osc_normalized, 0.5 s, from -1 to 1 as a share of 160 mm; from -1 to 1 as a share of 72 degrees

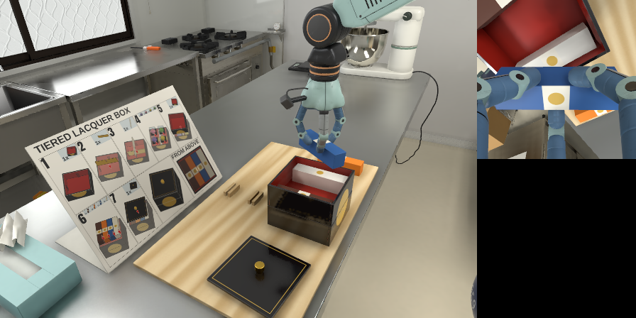R 398 -127 194, 0 -1 -100, 27 -96 1, 37, tips 0 -26 146, 21 9 145, -26 15 147. Base. Camera 317 577 553, 32 -80 -50, -94 -35 -4

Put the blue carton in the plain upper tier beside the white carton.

[0.012, 0.346, -0.076, 0.002, 0.004, 0.404, 0.69, 0.000, 0.000, 0.000, -0.004, 0.008, 0.000, -0.006, -0.007, -0.002, 0.000, 0.000, 0.000]
